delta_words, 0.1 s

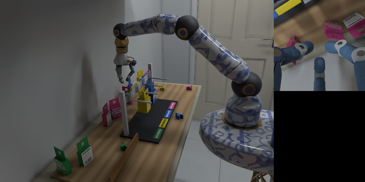R -102 431 1081, -5 100 4, -98 -4 -19, 22, tips 0 -19 146, 16 9 147, -16 10 146. Base. Camera 673, -3 42 91, 100 7 0

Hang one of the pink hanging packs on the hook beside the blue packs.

R left 41 down 28 near 2 tipnear 1 cw 8 tipleft 1t500500500i500500500m500500500 B500500500
